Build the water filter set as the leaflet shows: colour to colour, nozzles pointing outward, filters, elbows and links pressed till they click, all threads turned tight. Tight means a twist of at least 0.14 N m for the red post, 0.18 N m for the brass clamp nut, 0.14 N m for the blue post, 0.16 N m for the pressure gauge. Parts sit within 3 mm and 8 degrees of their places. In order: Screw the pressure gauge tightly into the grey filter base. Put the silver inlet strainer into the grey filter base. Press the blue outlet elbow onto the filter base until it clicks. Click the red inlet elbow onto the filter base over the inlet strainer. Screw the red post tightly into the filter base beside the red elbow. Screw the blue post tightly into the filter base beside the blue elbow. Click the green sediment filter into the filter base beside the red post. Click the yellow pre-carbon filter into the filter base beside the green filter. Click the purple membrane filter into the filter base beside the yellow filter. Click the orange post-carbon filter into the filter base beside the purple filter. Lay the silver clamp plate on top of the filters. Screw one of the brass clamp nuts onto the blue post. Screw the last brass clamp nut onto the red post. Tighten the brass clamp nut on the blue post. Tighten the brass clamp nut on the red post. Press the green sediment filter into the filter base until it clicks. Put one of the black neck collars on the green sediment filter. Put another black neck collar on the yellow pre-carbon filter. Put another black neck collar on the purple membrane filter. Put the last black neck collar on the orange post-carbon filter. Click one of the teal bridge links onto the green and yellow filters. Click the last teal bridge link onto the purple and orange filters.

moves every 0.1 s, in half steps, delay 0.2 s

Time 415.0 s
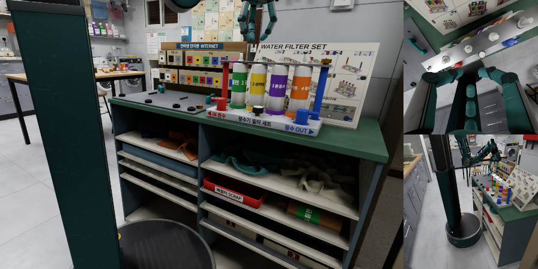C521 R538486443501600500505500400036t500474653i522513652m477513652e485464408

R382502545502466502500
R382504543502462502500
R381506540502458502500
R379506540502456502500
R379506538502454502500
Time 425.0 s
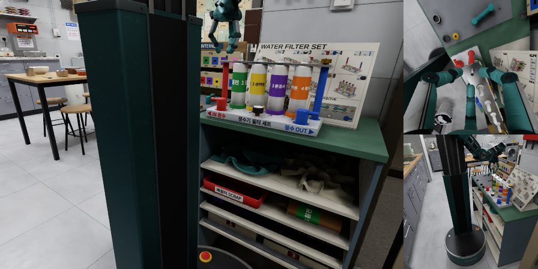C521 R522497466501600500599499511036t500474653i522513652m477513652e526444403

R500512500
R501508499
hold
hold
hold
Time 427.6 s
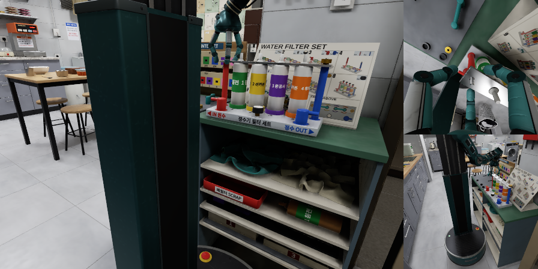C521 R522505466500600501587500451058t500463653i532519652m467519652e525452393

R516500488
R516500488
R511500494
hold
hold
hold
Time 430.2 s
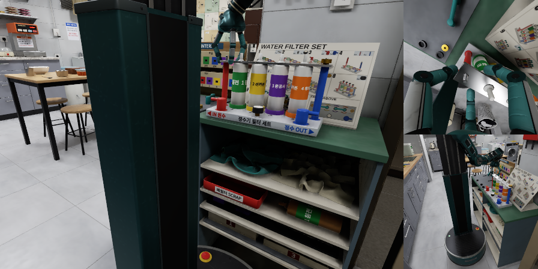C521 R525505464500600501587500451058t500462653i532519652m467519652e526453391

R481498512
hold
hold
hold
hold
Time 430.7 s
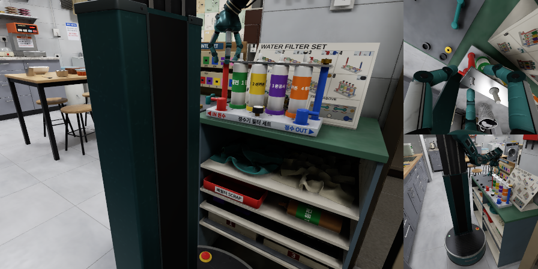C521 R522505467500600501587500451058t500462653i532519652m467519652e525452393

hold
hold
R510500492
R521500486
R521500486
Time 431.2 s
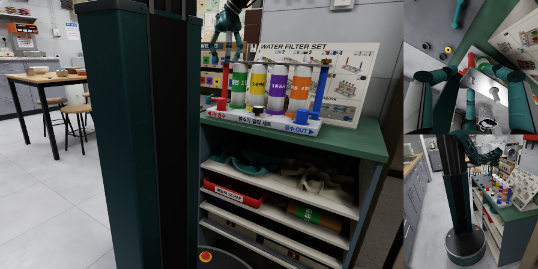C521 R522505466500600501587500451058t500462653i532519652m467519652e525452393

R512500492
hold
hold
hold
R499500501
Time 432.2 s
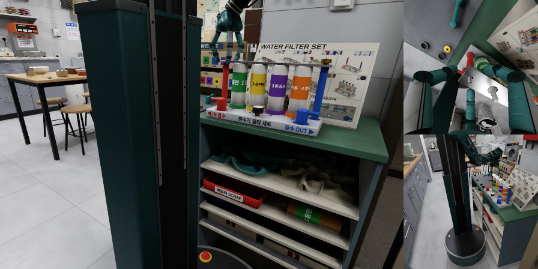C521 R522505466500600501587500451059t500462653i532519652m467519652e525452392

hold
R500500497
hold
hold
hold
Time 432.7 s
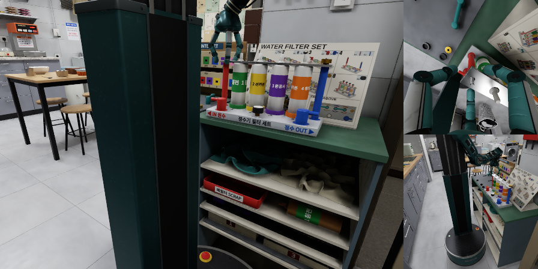C521 R522505466500600501587500451059t500462653i532519652m467519652e525452393

R499500499
R498500496
R498500496
hold
R499500499
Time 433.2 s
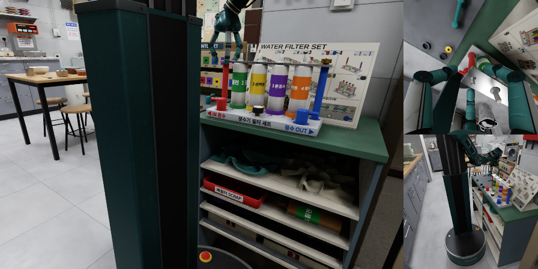C521 R522505466500600501587500451059t500462653i532519652m467519652e524453392

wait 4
R503496503
R503492506
R502484504
R501476501
R500466500
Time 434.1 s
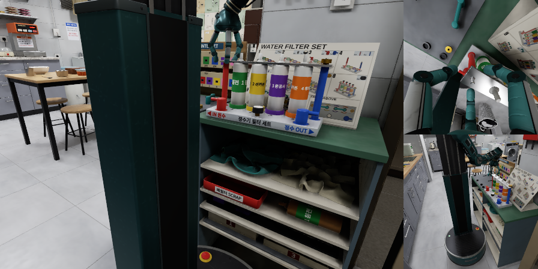C521 R522504466500600501587500451059t500462653i532519652m467519652e524452393

R504460496500502500500
R525456485500512500500
R551460470500522500500
R577472454499528501500
R593482441497526500500t500503500i498499500m502499500
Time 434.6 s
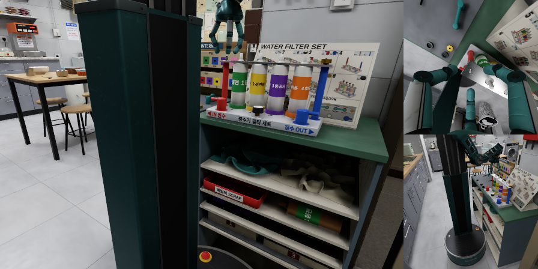C521 R524496465500600501585500448059t500462653i532519652m467519652e525452392

R603488437499522499500t500509500i493496500m507496500
R603490437500516500500t500503500i499499500m501499500
R603494437500512500500t500512496i486492495m514492495
R603494437499510499500t500503500i499499500m502499500
R603496434499512499500t500504501i498499501m502499501
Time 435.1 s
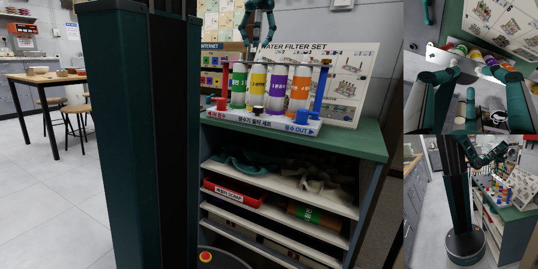C521 R548490451500600501573501431049t500468653i528516652m471517652e533456383

R601500433499514499500t500500502i500500503m500500503
R599506433499518499500t500515494i481489492m519489492
R597508434499524499500t500501500i499499500m501499500
R586510440499526499500t500497501i502501501m498501501
R570514450499526499500i508505504m492505504
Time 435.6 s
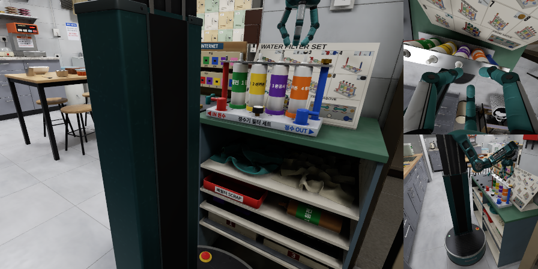C521 R574490434500600501563501423030t500477651i520512651m480512651e543457375

R548516465500522500500
R529516480500516500500
R514512491
hold
hold
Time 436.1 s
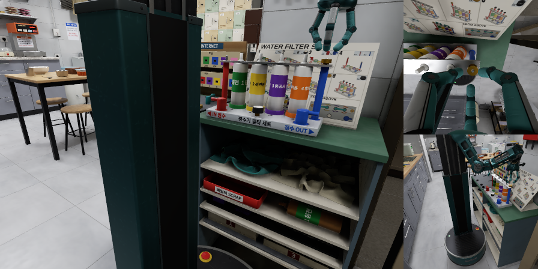C521 R591494422499600501546501411035t500474652i522513652m478513653e548456370

hold
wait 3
R499512501
R499526501499500499500
R499532501
R500528500
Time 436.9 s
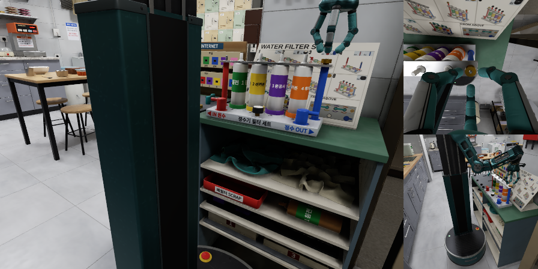C521 R591495422500600500546500411035t500474652i522513653m478513653e548457370

R500520500
R500512500
hold
hold
R500500500t500503500i497499500m503498500
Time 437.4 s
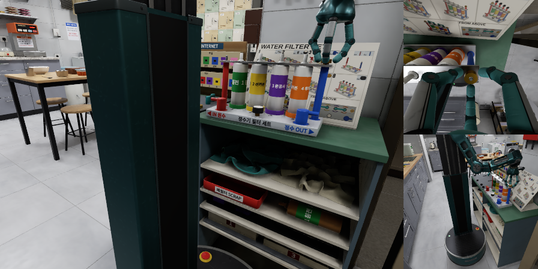C521 R591501422500600500546500411035t500474652i522513653m478513653e546457369

Rt500505500i496497500m505497500
Rt500505500
Rt500505500i495497500m505497500
Rt500505500i495497500m505497500
Rt500505500i500500499m501500500
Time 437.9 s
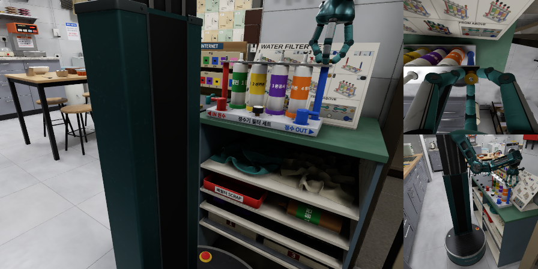C521 R591502422500600500546500411027t500479652i519511653m482511653e546457369

Rt500505498i493496496m507496496
Rt500513493i482489489m518489489
Rt500520488i472484482m528484481
Rt500522487i471483480m529483479
Ri472484481
Rm529484480
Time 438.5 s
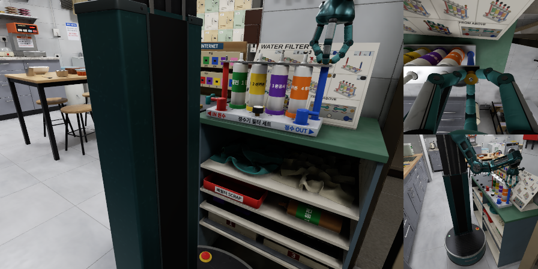C521 R591502422500600500546500411021t500482652i517510652m484509652e546457369

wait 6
R500496500
hold
hold
Rt500511495i485492493m516491492
Rt500499500i499500500m501500500
Ri501500500m499500500
Rt500499500i501501500m499501500
Rt500499499i501501499m499501499
Rt500498499i502501499m499501499
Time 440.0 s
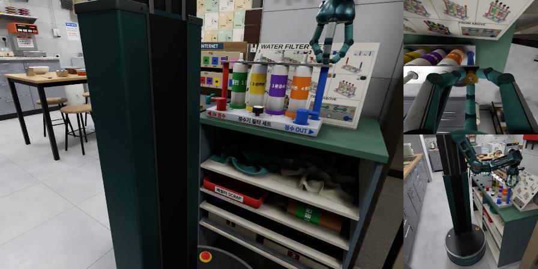C521 R591501422501600500546500411025t500480652i519511653m482511653e546457369

Rt500495500i504502500m496502499
Rt500495501m496502500
hold
hold
R499500499500520500500t500499500
R500500497500556500500
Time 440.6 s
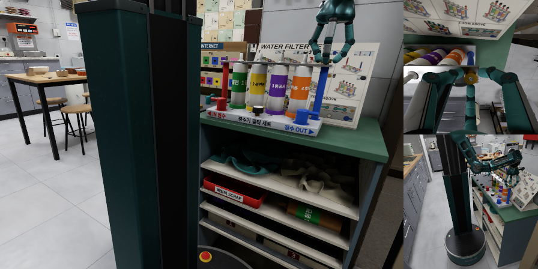C521 R591501422501600500546500411034t500475652i522513652m478513652e546457369

R499500499500582500500
R500500500500592500500
R499498501501572499500
R499498501501536499500
R500500500500510500500
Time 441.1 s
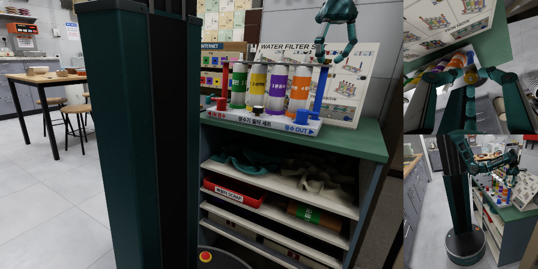C521 R591501422500600499497499400036t500474652i522513652m477513652e540460366

hold
hold
hold
hold
hold
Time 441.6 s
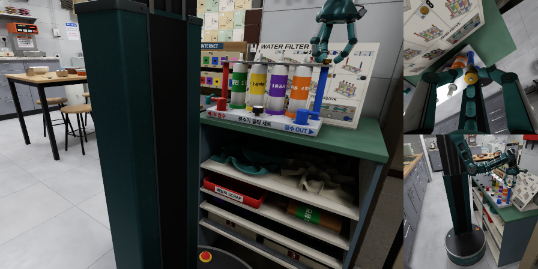C521 R591501422500600500480500402036t500474652i522513652m477513652e538461365

hold
hold
R500502500
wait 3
Rt500494500i505503500m495503500
R501500499t500488500i510506500m490506500
R501500499500502500500t500487500i512507500m489507500
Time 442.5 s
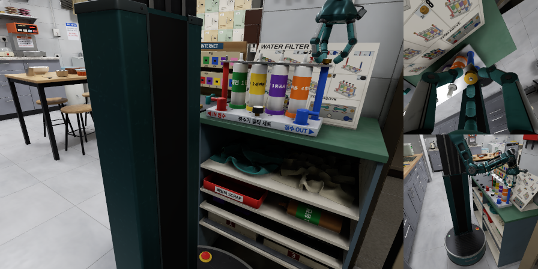C521 R591501422500600500481500402036t500474652i522513652m477513652e538461365

R500500500
hold
R497500500
hold
R497502500
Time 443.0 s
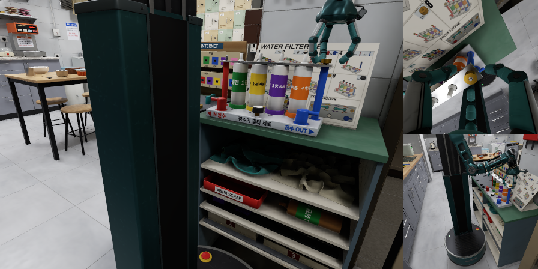C521 R591502422500600500480500402063t500460652i535520652m466520652e538461365

R499508501
R500516500
R499518499
R499514499
R500506500
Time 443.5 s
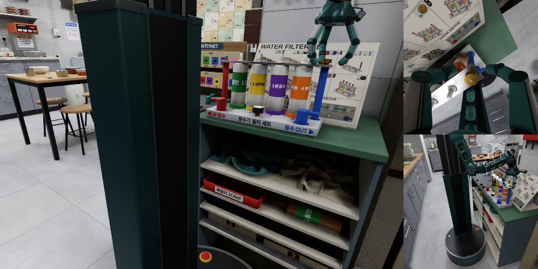C521 R591503422500600500480500402064t500460652i535520652m465520652e537461365

hold
hold
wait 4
R493500505
R485500508
R483500509
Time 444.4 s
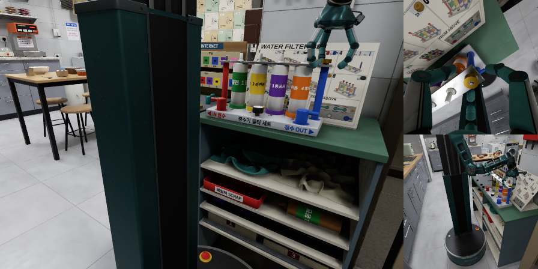C521 R591505422500600500480500402064t500460652i535520652m465520652e537462364

R489500506
hold
hold
hold
R503500500
R511500494
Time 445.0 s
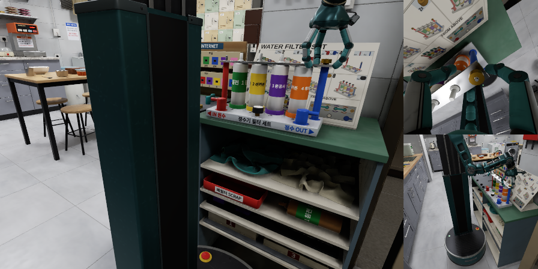C521 R588505423500600500480500402064t500460652i535520652m465520652e536462364

R518500489
R514500491
R507500495
R501500499
hold
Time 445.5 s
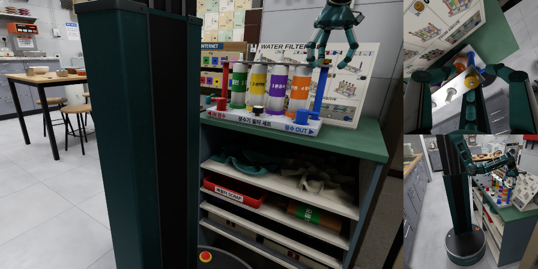C521 R591505422500600500480500402064t500460652i535520652m465520652e537462364

hold
hold
hold
R490500505
R482500511
R483500509
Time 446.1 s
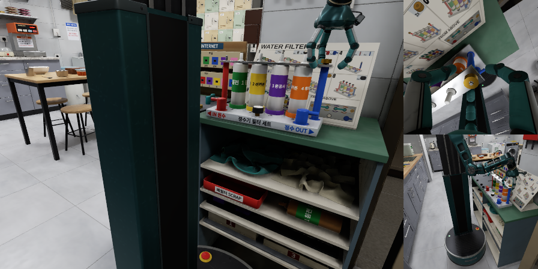C521 R591505422500600500480500402064t500460652i535520652m465520652e537462364

R490500508
hold
R499500501
Ri499499500
R501500499
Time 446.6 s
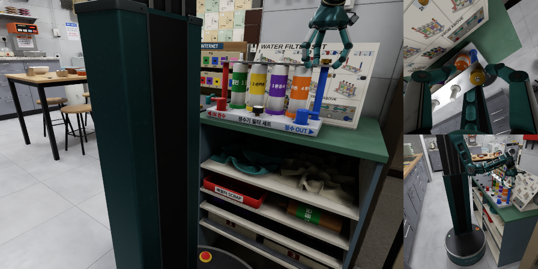C521 R588505424500600500480500402065t500460652i536521652m465520652e536462364

R511500491
R521500486
R518500489
hold
hold
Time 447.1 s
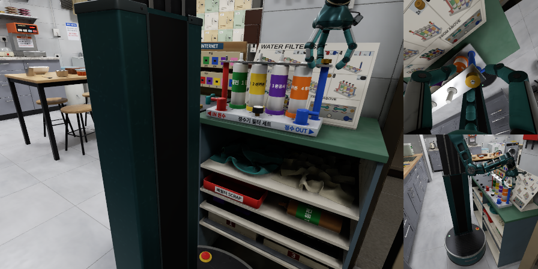C521 R590505422500600500480500402064t500460652i535520652m465520652e536462364

hold
hold
hold
hold
R490500505
R482500511
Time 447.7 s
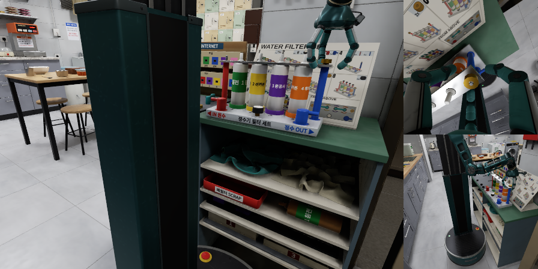C521 R591505422500600500480500402064t500460652i535520652m465520652e537462364

R482498511
R488498508
hold
hold
hold
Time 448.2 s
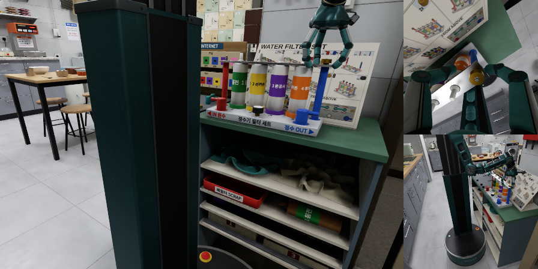C521 R588505424500600500480500402064t500460652i535520652m465520652e535462364

R501500499
R512500492
R521500486
R518500489
hold
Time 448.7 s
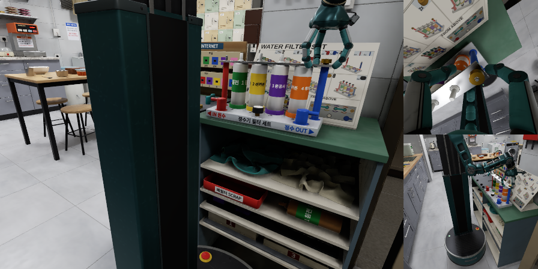C521 R588505423500600500480500402064t500460652i535520652m465520652e536462364

hold
hold
hold
hold
hold
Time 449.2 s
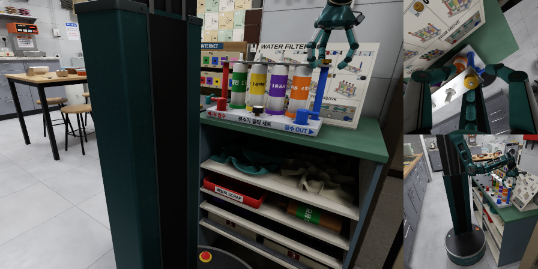C521 R591505422500600500480500402064t500460652i535520652m465520652e537462364

R501498499
R500492500
R500484500
R500480500500494500500t500503500i498499500m502499500
R501484499500466500500t500508500i493496500m507496500
R503494500500434500500t500512500i490494500m510494500
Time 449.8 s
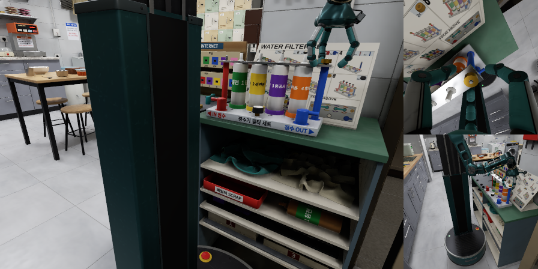C521 R591504422500600500480500402064t500460652i535520652m465520652e537461364

R503500500500418500500t500512500i490494500m510494500
R503500500499414501500t500512500i489494500m510494500
R503500500499414501500t500505500i495497500m505497500
R501500501501420501500t500506498i491495497m509495497
R499500501501448501500t500502500i498499500m502499500
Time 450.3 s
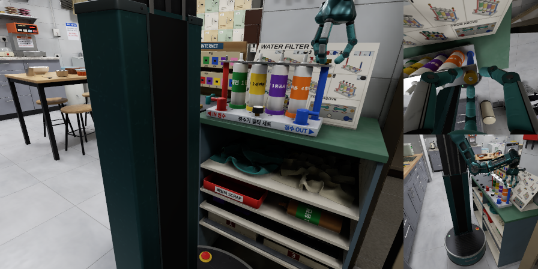C521 R591502422501600499534499406037t500475652i523514653m476514653e544458368

R500498500i498499500m502499500
Rt500508497i491495496m509495496
Rt500515492i481489489m519489489
R500500500500500500500
hold
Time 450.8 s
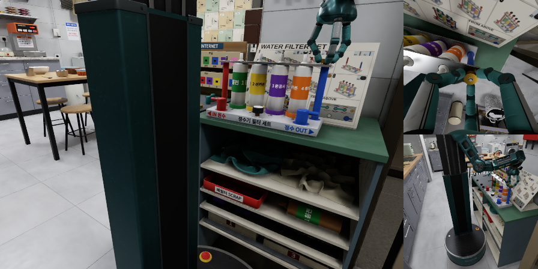C521 R591502422500600500567500426024t500479652i517510652m482510652e550455371

Rt500513494
R500498497500508500500
R500498497500550500500
R500498497499596499500
R499498499500620500500t500515492i482490489m520488488
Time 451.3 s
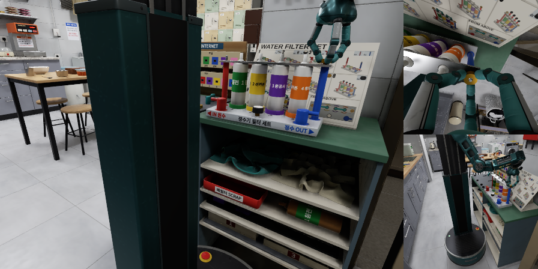C521 R591502422500600500566500425021t500481651i516509651m483510651e550455371

R499498499501624499500t500512494i485491492m516490491
R499498499501624499500t500504498i495497497m506497497
R499498499501608499500t500499500i501500500m499500500
R499498501501526499500t500499500i501501500m499501500
R500500500500436500500t500498500i501501500m499501500
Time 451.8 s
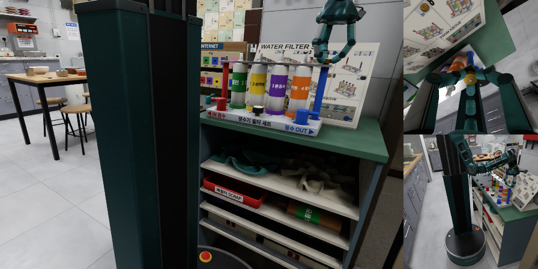C521 R591502422499600499473499404022t500481651i516509651m483510651e538461365

R500500500500388500500t500498500i501501500m498501500
R501500499500376500500t500498501i503502501m500500501
R501500501500376500500t500498501m502499501
R501500501501384501500t500498501
R500498503501426501500t500504499i495497499m504498498
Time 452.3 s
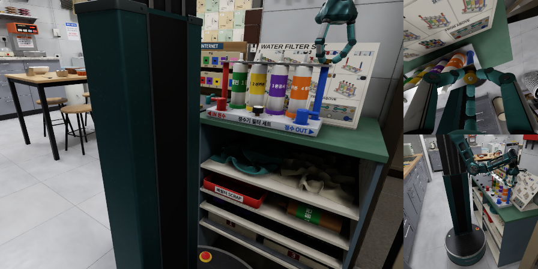C521 R591502421500600499518499402028t500477651i519511651m481511651e542459367

R500498500501480501500t500513495i484491493m514492492
R500500500500544500500t500521490i475485485m524486484
R501500499499594499500t500520490i475486483m527485482
R500498500499620499500t500513494i483490490m519489489
R499498501501626499500t500509496i488493494m513492493
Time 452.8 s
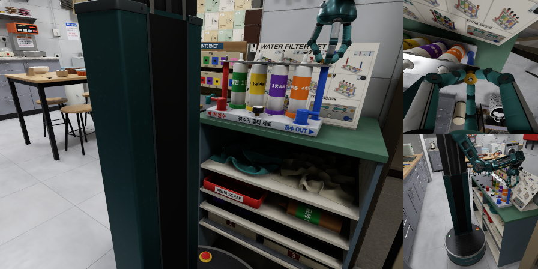C521 R591502422500600500556500417021t500481651i516509651m483510651e548456370

R499498501501624499500t500503498i496498498m504497498
R500498500501606499500t500499500i501500500m499500500
R501500501501524499500
R500502500500436500500t500499500i501500500m499501500
R500502500499388501500t500498500i501501500m499501500
